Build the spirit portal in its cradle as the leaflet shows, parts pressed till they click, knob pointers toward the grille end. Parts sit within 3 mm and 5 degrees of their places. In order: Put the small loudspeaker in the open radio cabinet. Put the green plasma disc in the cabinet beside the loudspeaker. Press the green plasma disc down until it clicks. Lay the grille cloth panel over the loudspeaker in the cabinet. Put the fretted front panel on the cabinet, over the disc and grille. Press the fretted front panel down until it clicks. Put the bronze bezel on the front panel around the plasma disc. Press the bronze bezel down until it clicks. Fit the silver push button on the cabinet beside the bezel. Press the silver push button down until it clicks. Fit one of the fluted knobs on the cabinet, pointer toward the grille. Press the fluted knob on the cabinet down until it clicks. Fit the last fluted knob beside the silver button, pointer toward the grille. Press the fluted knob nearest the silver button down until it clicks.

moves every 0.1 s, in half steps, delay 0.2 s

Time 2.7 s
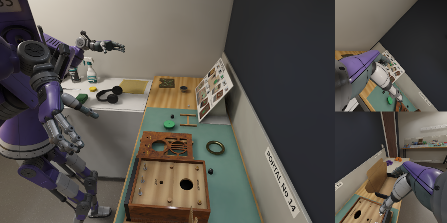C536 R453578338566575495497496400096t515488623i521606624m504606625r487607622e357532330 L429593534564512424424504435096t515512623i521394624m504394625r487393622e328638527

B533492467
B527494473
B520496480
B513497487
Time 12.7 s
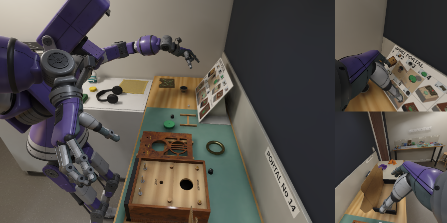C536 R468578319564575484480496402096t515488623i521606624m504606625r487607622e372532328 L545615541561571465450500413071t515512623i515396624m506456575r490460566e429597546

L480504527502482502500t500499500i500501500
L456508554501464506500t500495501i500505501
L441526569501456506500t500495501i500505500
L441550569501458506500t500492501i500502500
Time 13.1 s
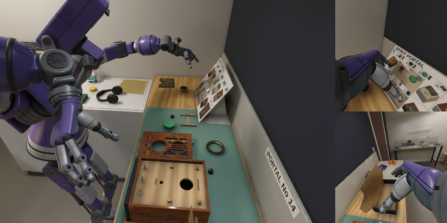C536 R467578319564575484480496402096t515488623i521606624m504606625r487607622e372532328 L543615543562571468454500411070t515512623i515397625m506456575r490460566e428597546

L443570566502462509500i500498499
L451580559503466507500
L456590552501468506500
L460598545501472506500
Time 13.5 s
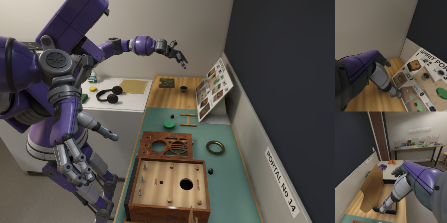C536 R467578319564575484480496402096t515488623i521606624m504606625r487607622e372532328 L531624558565575488483499402057t515504624i515407627m506456575r490460566e420593549

L470606535501476504500t500499500i500493498
L481608523502480502500t500489501i500502500m500500498r500500499
L489592512502486502500t500501500i500494498m500500499r500500501
L492570507502490502500i500496498r500500501
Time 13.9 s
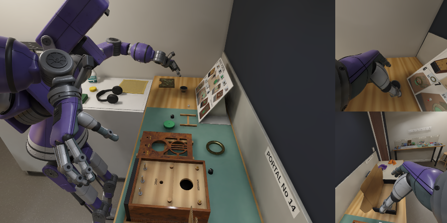C536 R467578319564575484480496402096t515488623i521606624m504606625r487607622e372532328 L523644568564577502503499400056t515502624i515406627m506456575r490460566e419595549

L495536503m500500501
hold
L500500500r500500499
hold
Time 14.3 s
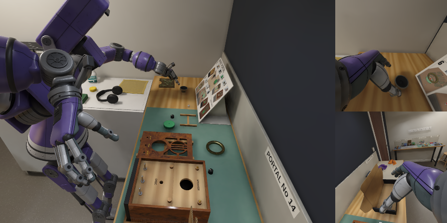C536 R467578319564575484480496402096t515488623i521606624m504606625r487607622e372532328 L521659570563578507511500401055t515502625i516407627m506456574r490460567e422601547

Lt500493501i500498500
Lt500475501i500516502m500500497r500500498
Lt502458497i502535499r500500497
Lt502459493i502541496m500500497r500500497
L502504500t499523499i499480497m500500502r500500502
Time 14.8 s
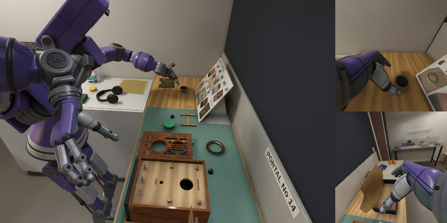C536 R467578319564575484480496402096t515488623i521606624m504606625r487607622e372532328 L521659570563578507511500401047t515495626i516409628m506456574r490460565e422602547

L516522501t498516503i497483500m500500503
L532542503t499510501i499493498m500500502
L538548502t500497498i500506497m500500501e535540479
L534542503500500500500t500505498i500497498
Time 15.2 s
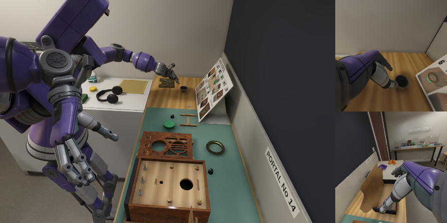C536 R467578319564575484480496402096t515488623i521606624m504606625r487607622e372532328 L522661570563578507511500401033t515485626i515418628m506456573r490460565e423603547

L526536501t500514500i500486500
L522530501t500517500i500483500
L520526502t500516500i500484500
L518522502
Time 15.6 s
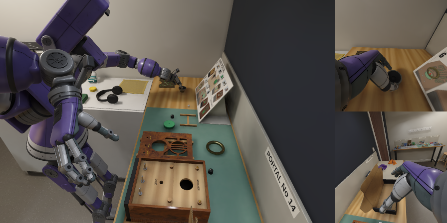C536 R467578319564575484480496402096t515488623i521606624m504606625r487607622e372532328 L529670571562578507511500401033t515487624i515419625m506456574r490460566e430611542

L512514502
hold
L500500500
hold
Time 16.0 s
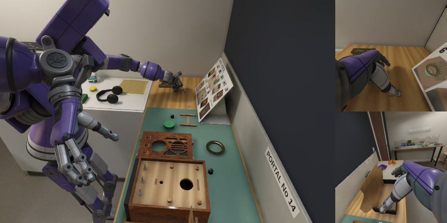C536 R467578319564575484480496402096t515488623i521606624m504606625r487607622e372532328 L533675571562578507511500401057t515502624i515404625m506456574r490460566e434615539

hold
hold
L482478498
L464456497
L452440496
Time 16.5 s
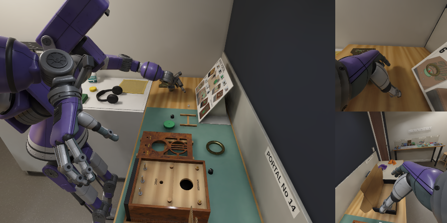C536 R467578319564575484480496402096t515488623i521606624m504606625r487607622e372532328 L533675571562578507511500401057t515503624i515404625m506456574r490460566e434615539

L452442496
L460450498
L470462498
L484480497498500502500
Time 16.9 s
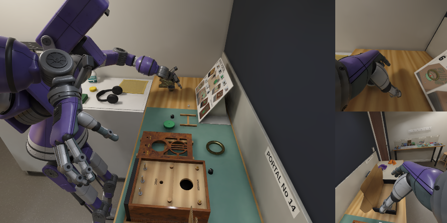C536 R467578319564575484480496402096t515488623i521606624m504606625r487607622e372532328 L525664570563578507511500401057t515503624i515404625m506456574r490460566e426606545

hold
hold
hold
hold
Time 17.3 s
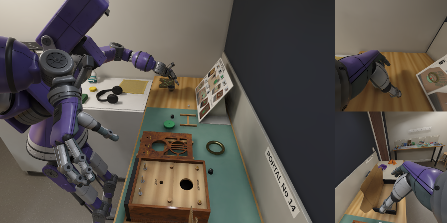C536 R467578319564575484480496402096t515488623i521606624m504606625r487607622e372532328 L520659570562578506511499401057t515503624i515404625m506456574r490460566e422601548

L488470508500512498500
L472442517500524498500
L444440531500538500500
L424466539500548500500
L419500544500552500500e435410499
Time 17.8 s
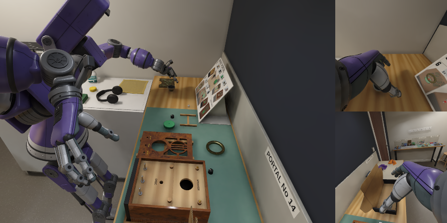C536 R467578319564575484480496402096t515488623i521606624m504606625r487607622e372532328 L518653571563577502503500400057t515503624i515404625m506456574r490460566e417594549

L424532539500548500500e456458497
L447552528500536500500
L471554512498524502500
L491530502
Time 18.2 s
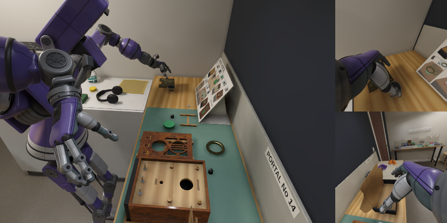C536 R467578318564575484480496402096t515488623i521606624m504606625r487607622e372532328 L503652579561577481469501405057t515503624i515403625m506456574r490460566e405576550

L496512501500504500500
L500502500
hold
hold
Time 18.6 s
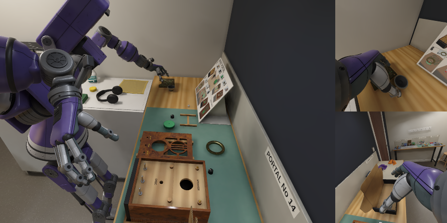C536 R467578319564575484480496402096t515488623i521606624m504606625r487607622e372532328 L499659580558577474459500409057t515503624i515403625m506456574r490460566e404580550

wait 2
L512522490500486500500
L524546481500476500500
L530554476500474500500
L528542483502478500500
